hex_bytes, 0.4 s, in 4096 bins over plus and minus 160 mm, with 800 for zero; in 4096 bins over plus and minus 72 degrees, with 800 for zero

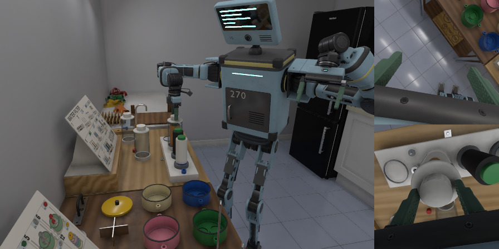R -63 413 1297, 0 100 1, 27 1 -96, 60. L 453 199 811, -28 90 -34, -79 -1 62, 110. Base. Camera 654, 0 33 94, 100 -1 0

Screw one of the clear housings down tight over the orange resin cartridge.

8018018008087FA32774B800800800800800800000800800800
